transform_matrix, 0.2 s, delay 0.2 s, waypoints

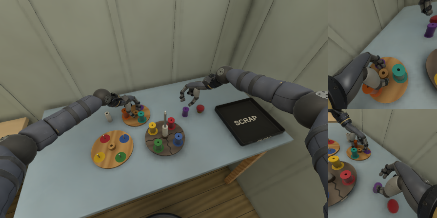R 652 -118 104, -24 27 -93, 73 68 0, 30, tips 15 27 124, 24 72 125, 6 72 125, -10 40 65, -22 39 59. L 649 152 29, -10 -30 -95, -95 32 0, 36, tips 15 -21 124, 24 -71 125, 6 -73 125, -10 -42 57, -22 -41 51. Base. Head 0 48. Camera 129 0 630, 67 0 -74, 0 -100 0
right matrix: -0.633 0.734 -0.244 0.652 0.685 0.679 0.265 -0.118 0.360 0.001 -0.933 0.104; gripper: 0.030; thumb: 0.015 0.027 0.124; index: 0.024 0.072 0.125; middle: 0.006 0.072 0.125; ring: -0.010 0.040 0.065; little: -0.022 0.039 0.059
left matrix: -0.309 -0.946 -0.099 0.649 -0.898 0.324 -0.296 0.152 0.312 -0.002 -0.950 0.029; gripper: 0.036; thumb: 0.015 -0.021 0.124; index: 0.024 -0.071 0.125; middle: 0.006 -0.073 0.125; ring: -0.010 -0.042 0.057; little: -0.022 -0.041 0.051
base: 0.000 0.000 0.000
head: -0.001 0.837

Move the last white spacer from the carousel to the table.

right matrix: -0.636 0.734 -0.239 0.652 0.684 0.679 0.266 -0.118 0.357 0.006 -0.934 0.104; gripper: 0.039; thumb: 0.015 0.020 0.124; index: 0.024 0.074 0.126; middle: 0.007 0.074 0.125; ring: -0.010 0.040 0.067; little: -0.021 0.039 0.059
left matrix: -0.309 -0.946 -0.100 0.649 -0.899 0.324 -0.296 0.153 0.312 -0.002 -0.950 0.028; gripper: 0.043; thumb: 0.015 -0.017 0.124; index: 0.024 -0.075 0.125; middle: 0.005 -0.076 0.125; ring: -0.010 -0.041 0.060; little: -0.022 -0.040 0.056
